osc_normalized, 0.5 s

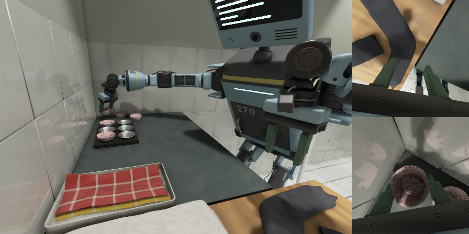R 585 -737 64, 18 -39 -90, -91 -42 0, 62. L 421 237 163, 0 0 -100, -10 -100 0, 55. Base. Camera 836 367 357, -57 -77 -30, -81 59 3

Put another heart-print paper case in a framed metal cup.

[0.091, 0.417, 0.183, 0.012, 0.001, 0.013, -0.09, 0.000, 0.000, 0.000, 0.000, 0.000, 0.000, 0.01, 0.000, 0.000, 0.000]
